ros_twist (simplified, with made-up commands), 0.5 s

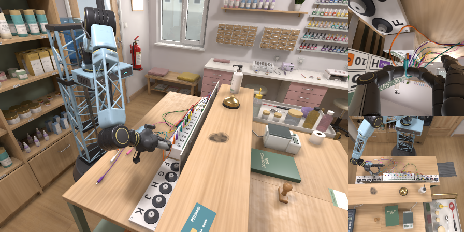R 775 -186 134, 15 84 -52, -99 14 -5, 3, tips 0 -15 158, 30 96 176, 0 12 161, -30 96 176. Camera 1168 -727 682, -46 72 -52, 83 56 4

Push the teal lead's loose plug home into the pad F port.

twist: {linear: {x: 0.097, y: 0.010, z: -0.066}, angular: {x: 0.31, y: -0.07, z: -0.14}}
gripper: {position: 0.000}
thumb: {thumb_x: 0.000, thumb_y: 0.000, thumb_z: 0.000}
index: {index_x: 0.000, index_y: 0.000, index_z: 0.000}
middle: {middle_x: 0.000, middle_y: 0.000, middle_z: 0.000}
ring: {ring_x: 0.000, ring_y: 0.000, ring_z: 0.000}
